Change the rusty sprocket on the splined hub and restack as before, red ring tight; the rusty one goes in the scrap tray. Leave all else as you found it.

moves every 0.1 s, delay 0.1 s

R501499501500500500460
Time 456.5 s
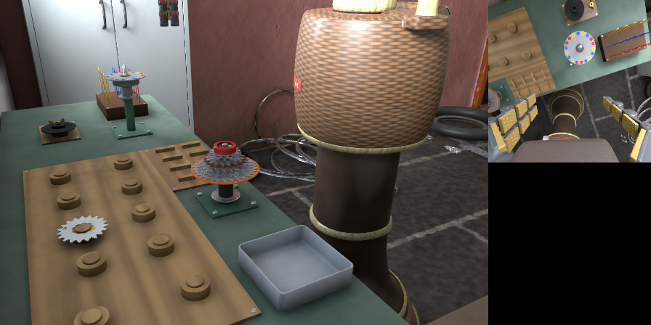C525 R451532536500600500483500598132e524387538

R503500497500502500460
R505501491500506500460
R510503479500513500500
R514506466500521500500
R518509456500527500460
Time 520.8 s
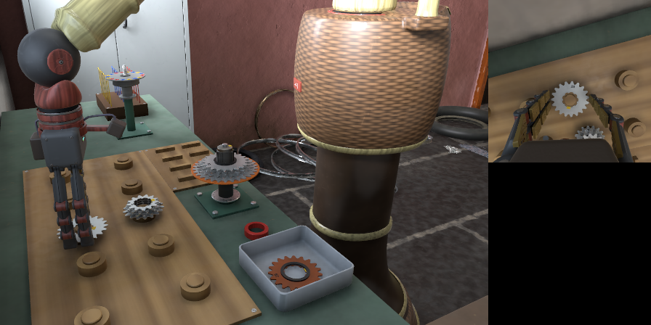C525 R429599403500600500476500597080e498476465

hold
hold
hold
hold
hold
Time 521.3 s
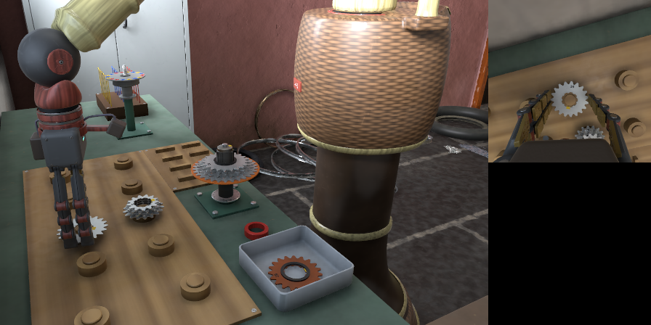C525 R429599403500600500476500597079e498476465

R502491502
R503484502
R511473506500498500500
R522468512500496500500
R533463518500494500500
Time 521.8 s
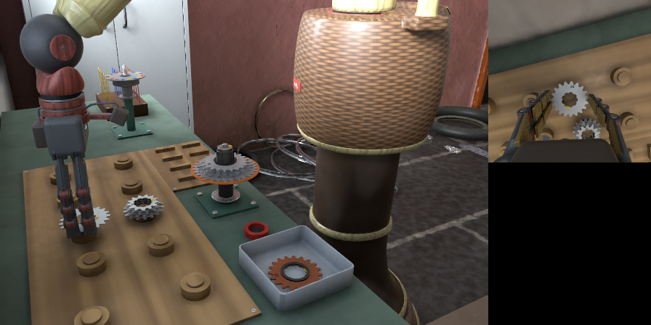C525 R433591405500600500473500596079e500463466

R540462522500493500500
R543463524501492499500
R543463525501492499500
R544465525501491499500
R546468526501491499500
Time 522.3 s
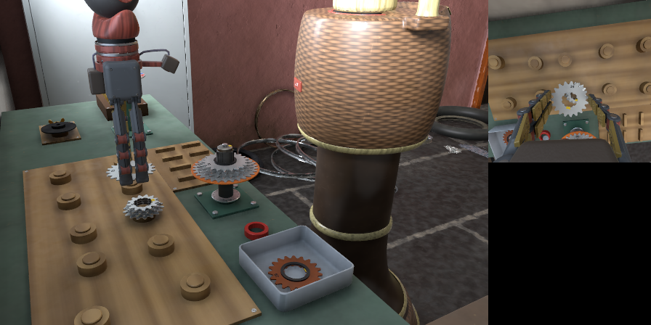C525 R454573417499600499460500592079e511431472

R550475527501490499500
R552482528501489499500
R553491529501489499500
R551496529501489499500
R545500525501490499500
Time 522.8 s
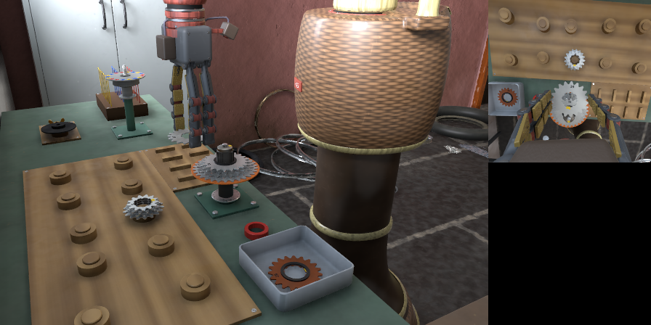C525 R480566431499600500444500583079e525413479

R537500520500491499500
R523504512
R510508506500498499500
R502506502
R500502501
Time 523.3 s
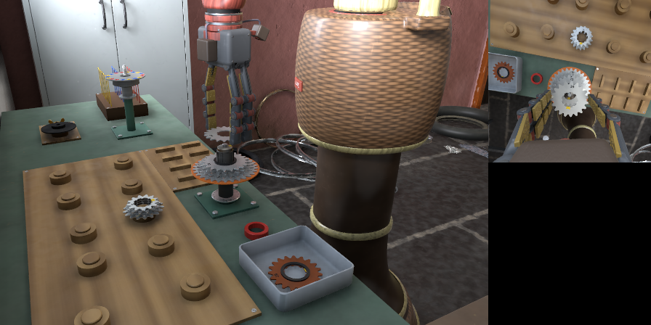C525 R490569437500600500437500577079e528411480

hold
hold
hold
hold
hold
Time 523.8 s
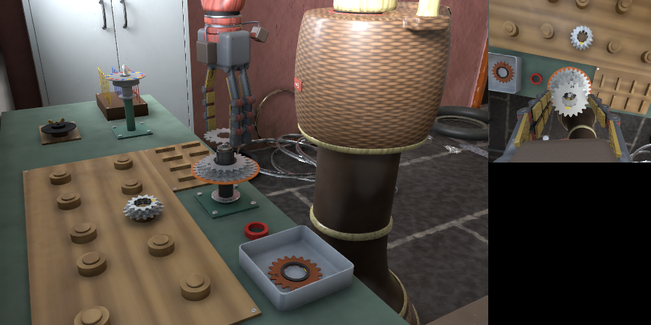C525 R490569437500600500437500578079e528411480

hold
hold
R501502501
R501506501
R501511501
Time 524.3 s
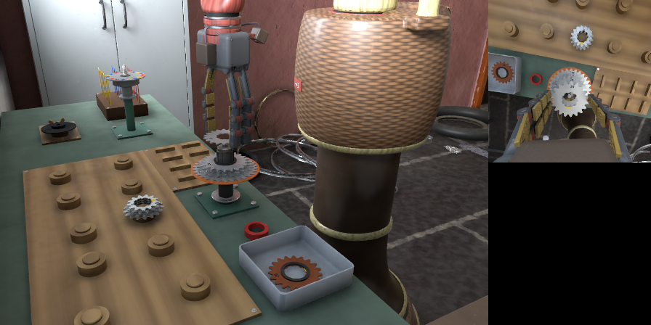C525 R490570437500600500437500578079e528413480

R500511500
R500510501
R500507501
R501505501
R501503501
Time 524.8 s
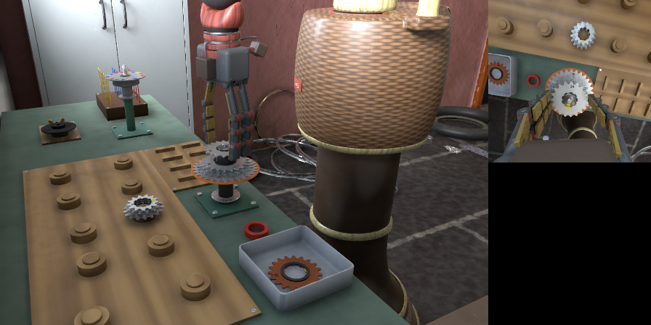C525 R490576436500600500437500578079e526416478

hold
R501499502
hold
hold
R501503502
R501507501
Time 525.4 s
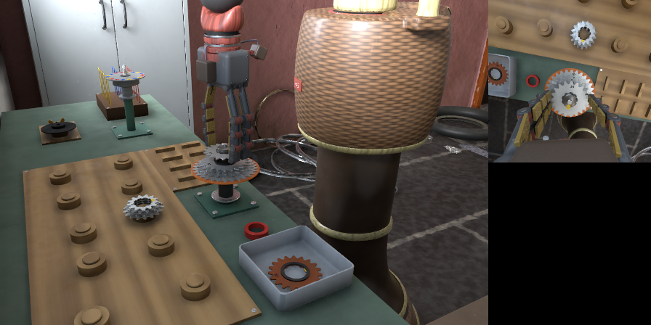C525 R490577436500600500437500578079e525417477

R501509501
R501507501
R501503501
R501500501
hold
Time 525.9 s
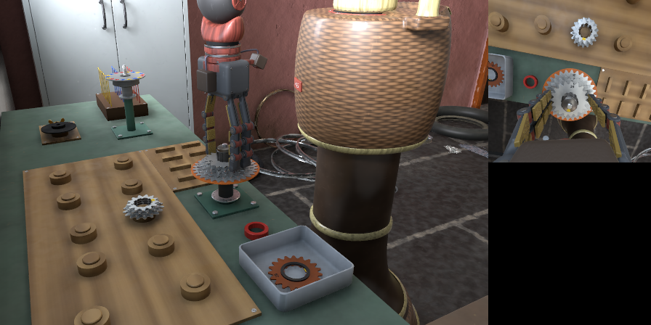C525 R490581436500600500437500578079e524420476

hold
R501498501500500500510
R501498501500500500509
hold
hold
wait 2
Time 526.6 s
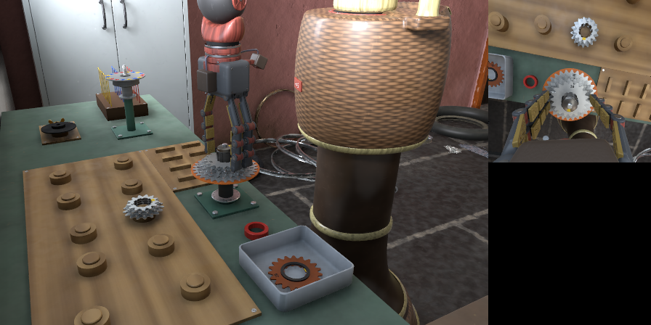C525 R490581436500600500437500578088e524420476

R500495501
R500488501
R501476501
R502464499
R508464488500500500464
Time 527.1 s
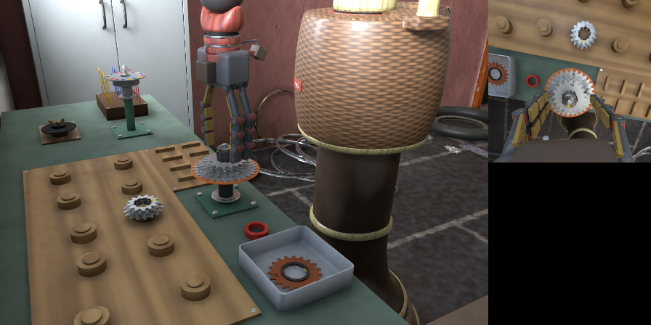C525 R490573436500600500437500578088e527414479

R517475469
R525491454
R527502446
R527510448
R526515450
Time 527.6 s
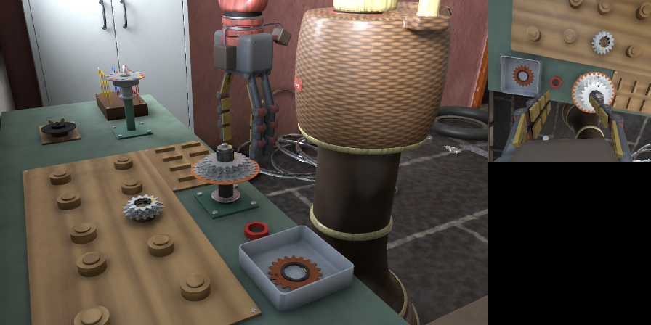C525 R501569414500600501437499578078e536416468

R526519453
R525522454
R524523453
R524524454
R521524460
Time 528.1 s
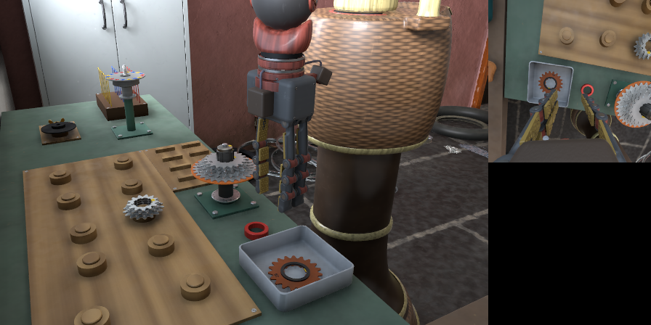C525 R514580389500600501437499578052e542432453

R516525472
R509522484
R503517495
R500509501
R500503503
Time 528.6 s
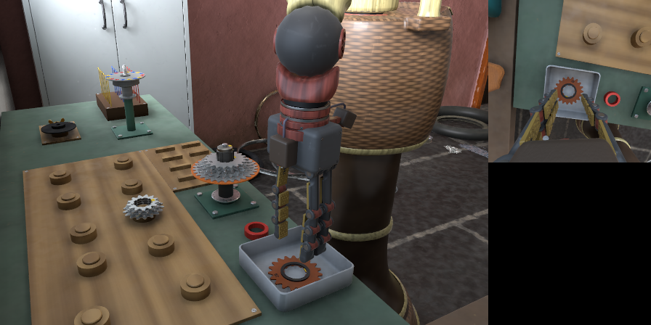C525 R518591380500600501437500578052e544443446

hold
hold
hold
hold
R502503499
R503508498
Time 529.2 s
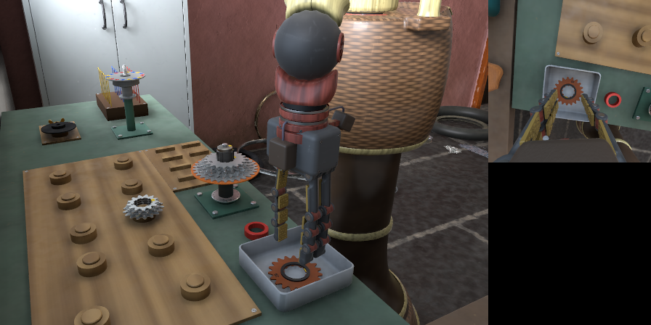C525 R518592380500600500437500578052e544444446

R502511498
R501509499
R501509501
R501508502
R501509502
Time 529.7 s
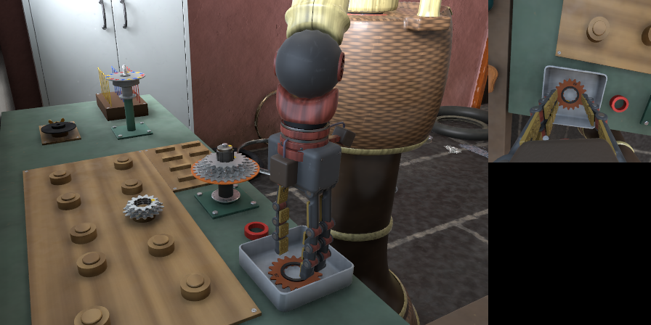C525 R518597379500600500437500578052e544448445

R500508501
R501507501
R501506501
R501503501
hold
